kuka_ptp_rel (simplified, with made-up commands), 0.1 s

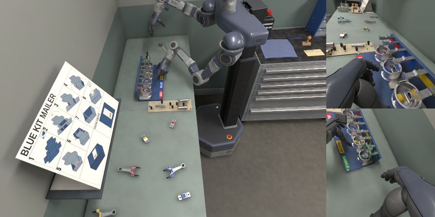R joints 74 81 -56 97 86 -103 -6, 421 -368 242, -23 -11 -97, 87 41 -26, 96, tips 15 -12 123, 21 106 124, 4 106 125, -13 107 122, -28 104 102. L joints -45 38 -18 70 -44 -108 140, 498 -78 68, 66 -12 -74, -18 -98 0, 66, tips 15 8 124, 15 -103 124, 6 -43 74, -10 -40 66, -22 -39 60. Torso joints 591. Base. Camera 520 1110 1074, -2 -64 -77, -99 14 -9

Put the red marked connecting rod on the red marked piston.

R: PTP_REL {A1 0.04, A2 -0.03, A3 0.00, A4 -0.04, A5 0.00, A6 0.01, A7 -0.09}
L: PTP_REL {A1 2.94, A2 -2.97, A3 0.31, A4 4.53, A5 -0.76, A6 0.74, A7 -2.70}
L: GRIP(54.2)
L: SET_index({index_x 0.0, index_y -1.6, index_z -0.5})
